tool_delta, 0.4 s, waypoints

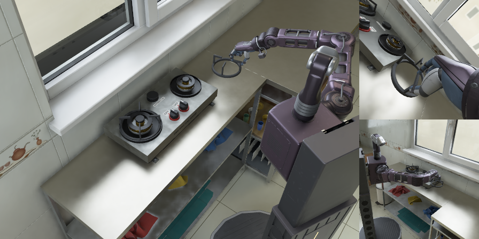R 257 1064 1317, -16 98 8, -89 -18 41, 22, tips 13 15 104, 13 62 105, 6 38 53, -9 36 47, -18 35 43. Base. Camera 1232, 0 74 67, 100 0 0

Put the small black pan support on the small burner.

R602626507499510447485t505538485i505463483m500500500r500499501l500500500 B500500500
